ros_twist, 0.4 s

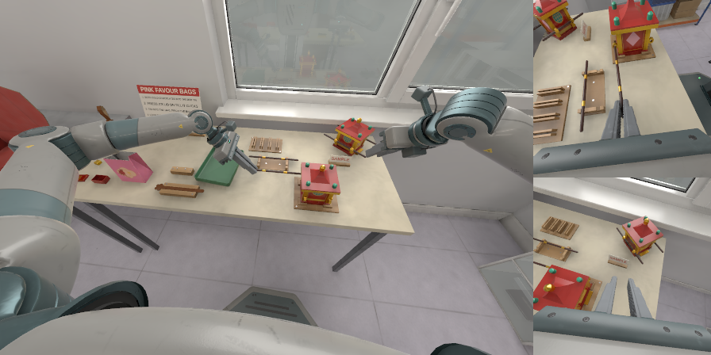R 604 -266 181, 53 12 -84, 21 -98 0, 25. L 591 137 48, 2 -62 -79, -100 -4 0, 7. Base. Camera 131 12 569, 63 10 -77, 15 -99 0

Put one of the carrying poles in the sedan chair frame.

right_twist: {linear: {x: 0.000, y: 0.000, z: 0.000}, angular: {x: 0.00, y: 0.00, z: 0.00}}
right_gripper: {position: 0.025}
left_twist: {linear: {x: 0.006, y: -0.135, z: 0.000}, angular: {x: 0.00, y: 0.00, z: 0.00}}
left_gripper: {position: 0.000}
cmd_vel: {linear: {x: 0.000, y: 0.000}, angular: {z: 0.000}}
